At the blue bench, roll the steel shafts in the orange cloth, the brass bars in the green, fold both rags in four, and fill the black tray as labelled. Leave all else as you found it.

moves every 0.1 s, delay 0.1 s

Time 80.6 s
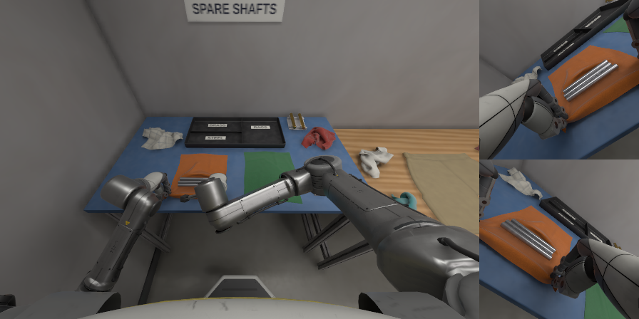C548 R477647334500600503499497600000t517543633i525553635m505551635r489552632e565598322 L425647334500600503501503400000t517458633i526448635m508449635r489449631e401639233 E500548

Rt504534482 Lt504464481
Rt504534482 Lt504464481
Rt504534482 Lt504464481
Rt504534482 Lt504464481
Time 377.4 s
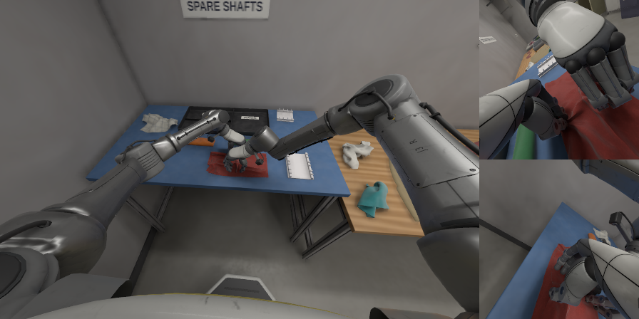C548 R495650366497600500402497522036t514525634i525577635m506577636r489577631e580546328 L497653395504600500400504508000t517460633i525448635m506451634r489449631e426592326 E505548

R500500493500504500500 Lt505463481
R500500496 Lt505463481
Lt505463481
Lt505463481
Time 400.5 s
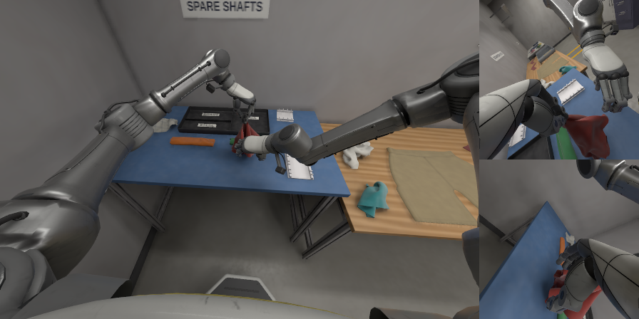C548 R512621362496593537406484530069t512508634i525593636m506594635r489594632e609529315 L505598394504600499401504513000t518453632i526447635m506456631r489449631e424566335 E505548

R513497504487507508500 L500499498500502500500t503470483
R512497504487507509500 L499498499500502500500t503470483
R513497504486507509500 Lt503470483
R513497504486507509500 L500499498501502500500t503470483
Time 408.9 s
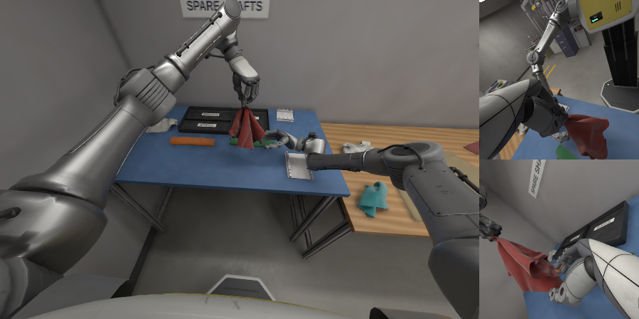C549 R528626389406509466466500594042t514522634i525580636m506580635r489581631e608577312 L504578391503600498425503566000t518453632i526447635m506456631r489449631e444547338 E505548

R493508497 Lt503471484
R493508497 Lt503471484
R493507497 Lt503471484
R495506497 Lt503471484
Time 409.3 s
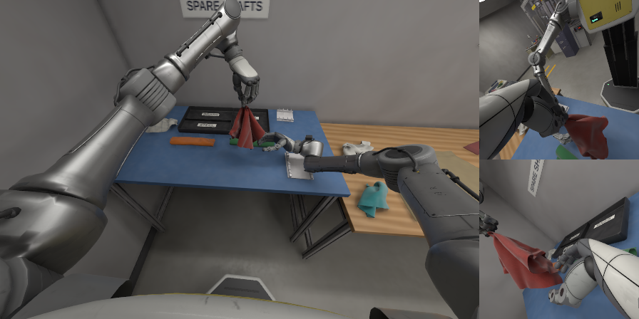C549 R526630388406509466466500594043t514521634i525580636m506580635r489581631e606580313 L504578391503600498425503566000t518453632i526447635m506456631r489449631e444547338 E505548

R496504497 Lt503471484
R498502498 Lt503471484
R498500498 Lt503471484
Lt503471484
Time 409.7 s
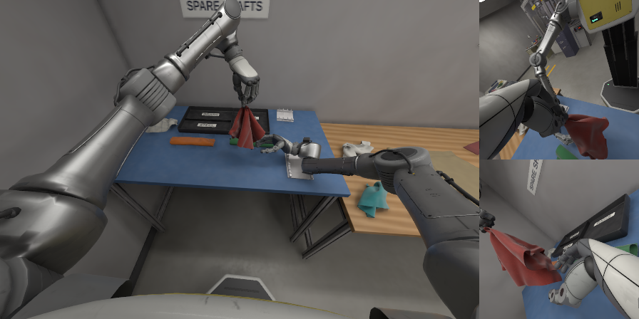C549 R525632388406509466466500594043t514521634i525580636m506580635r489581631e605581313 L504578391503600498425503566000t518453632i526447635m506456631r489449631e444547338 E505548

Lt503471484
Lt503471484
Lt503471484
Rt501503500i500496500m500497500r500497500 L498499497500499500500t503471484
Rt500507499i499496499m500498499r500496500 L498499497500498500500t503471484e501496500
R499499500500502500500t500501500i500499500m500499500r500499500 L498499497500495500500t503471484
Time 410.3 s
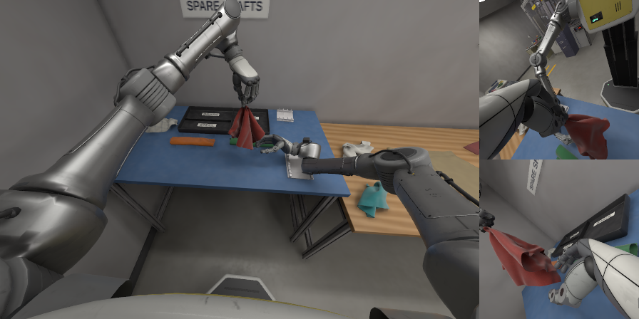C549 R524632388406509466466500594041t514522634i525579636m506580635r489581631e605581313 L504578391502600498425503566000t518453632i526447635m506456631r489449631e444547338 E505548

R499499500500503500500t500502500i500498500m500499500r500499500 L498499497500492500500t503471484
R500500501500504500500t500510498i500494499m500497499r500499500 L498499497500489499500t503471484
R499500501500504500500t500499500i500499500m501500500 L497499497500486499500t503471484
R499501501500505500500t500497500m500500501 L497499497500485500500t503471484
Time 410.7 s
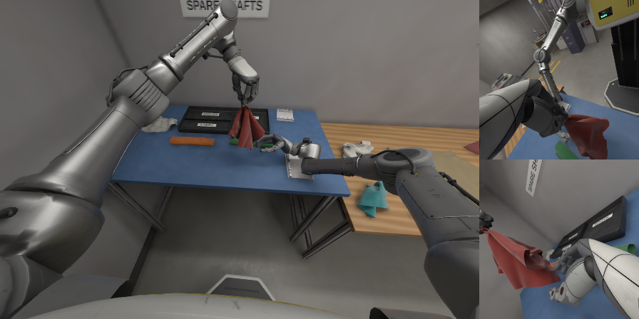C549 R524631389405509470470500595029t515530633i525573635m506576634r489578631e607581311 L504578391503600498417503556000t518453632i526447635m506456631r489449631e436549338 E505548

R499501501500505500500t499495501m500500501 L497500497500484500500t503471484
R499501502500505500500 L498499497500484499500t503471484
R499500502500505500500 L498499497500484499500t503471484
R499500502500506499500 L498499497500484499500t503471484
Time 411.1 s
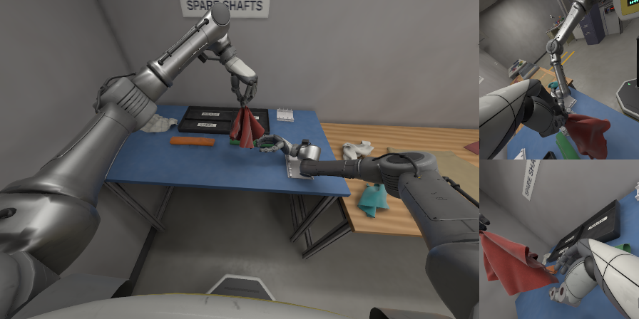C549 R524632391403508477477500597035t514525634i525576635m506577636r489577631e609583310 L503578390503600499407503535000t518453632i526447635m506456631r489449631e427553337 E505548

R499501501500506499500 L498499496500484500500t503471484
R500501502500506500500 L497499497500484500500t503471484
R499500502500505500500e498504499 L498499497500484499500t503471484
R499501501500505500500e498504499 L498499497500484499500t503471484
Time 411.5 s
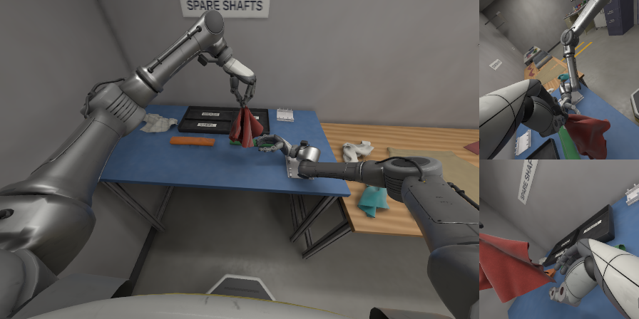C548 R524633392402509485485500599035t514525634i525576635m506577635r489577631e611585308 L503578390503600499401503513000t518453632i526447635m506456631r489449631e420555335 E505548

R498500501500505500500 L498499497501484500500t503472484
R499502501500505500500 L498500497501484500500t503472484
R499500502500505500500 L498499497500484500500t503472484
R499501502500506500500 L498499497500484500500t502480490i495516492m500498500r500496500e489501496
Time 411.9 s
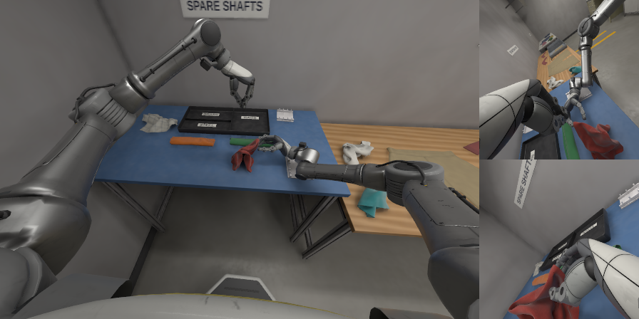C548 R524634393401509491491500600035t514525634i525576635m506577635r489577631e612587306 L503578389503600500400503493000t518452631i526447635m506456631r489449631e415556334 E505548

R499500502500506500500 L498500498500484499500t502480490
R499501501500505500500 L498499498500485499500t503472484i494522488m500500498
R499501501500504500500 L498500497500487500500t504479489i498520490m500500499
R499500501500504500500 L499499498501490500500t503488493i499515493m500498501
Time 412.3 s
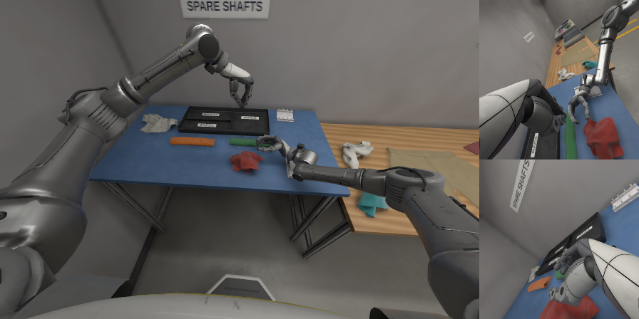C548 R524635395400509498498501600035t514525634i525576635m506577635r489577631e613591304 L502578389504600500405504470000t519451631i523444636m506454631r489445631e410557332 E505548

L499499498501493500500t501497497i498509496m500496502
L500499498500496500500t499506500i499504499m501494503
R500500499501501500500 Lt498510502i499500500m501493503
hold
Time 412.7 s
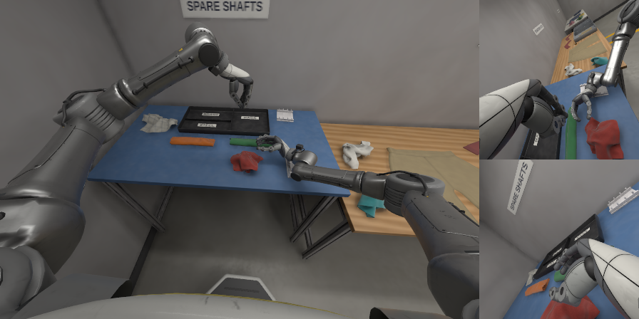C548 R524635396400509501502501600035t514525634i525576635m506577635r489577631e613593302 L502578389503600501408503460000t518452630i526445636m506453631r489445631e408557331 E505548

hold
R499497498500500500500
R499498498 Lt499507501i500498501m500498501
Lt499503502
